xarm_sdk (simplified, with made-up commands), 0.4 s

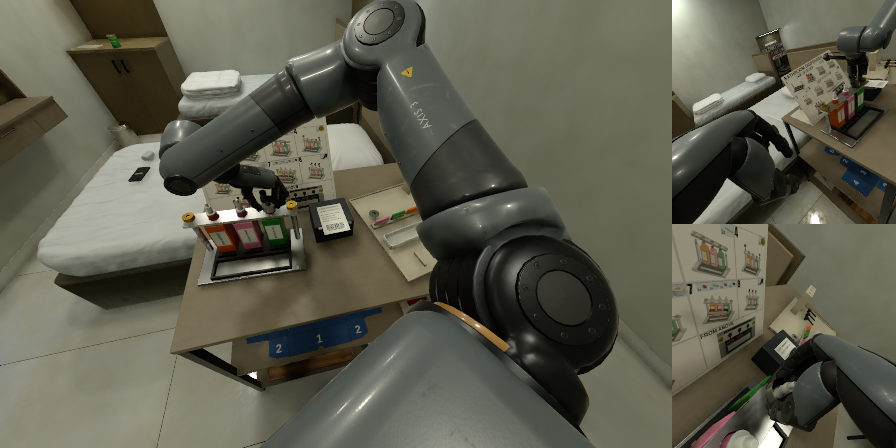R 560 -172 166, 0 0 -100, -20 -98 0, 29, tips 16 24 123, 26 69 125, 6 69 124, -14 42 56. L 617 356 304, -16 -30 -94, -68 72 -12, 12, tips 17 -26 124, 25 -67 125, 6 -44 75, -13 -40 66. Base. Head -38 48. Camera 112 -48 564, 53 -41 -74, -61 -79 0
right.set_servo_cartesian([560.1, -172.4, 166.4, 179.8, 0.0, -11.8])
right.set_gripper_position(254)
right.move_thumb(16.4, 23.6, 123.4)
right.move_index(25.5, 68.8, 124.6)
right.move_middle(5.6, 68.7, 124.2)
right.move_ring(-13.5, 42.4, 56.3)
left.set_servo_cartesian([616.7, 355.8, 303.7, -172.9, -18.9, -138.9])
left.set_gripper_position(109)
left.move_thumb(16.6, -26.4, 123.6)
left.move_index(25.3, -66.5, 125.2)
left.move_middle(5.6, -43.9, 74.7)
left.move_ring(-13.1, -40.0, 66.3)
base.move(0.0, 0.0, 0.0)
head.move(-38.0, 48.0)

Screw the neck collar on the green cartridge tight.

right.set_servo_cartesian([559.8, -172.0, 166.2, 179.8, 0.1, 0.7])
right.set_gripper_position(318)
right.move_thumb(16.0, 19.0, 123.5)
right.move_index(25.6, 73.2, 124.7)
right.move_middle(5.6, 74.2, 124.2)
right.move_ring(-13.5, 42.0, 57.7)
left.set_servo_cartesian([616.7, 355.7, 303.8, -172.9, -18.8, -138.9])
left.move_thumb(17.4, -26.3, 123.6)
left.move_index(25.6, -65.7, 125.2)
left.move_middle(5.6, -43.4, 74.9)
left.move_ring(-13.2, -40.0, 66.1)
